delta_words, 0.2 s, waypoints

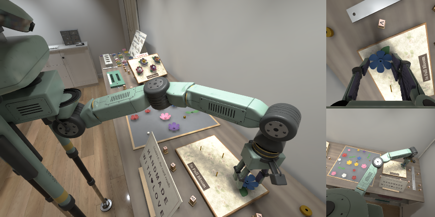R 260 482 262, 0 100 0, -100 0 0, 55. Base. Camera 1406, -2 58 81, 100 4 0

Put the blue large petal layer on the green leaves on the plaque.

R down 4 away 1 close 1 B500500500
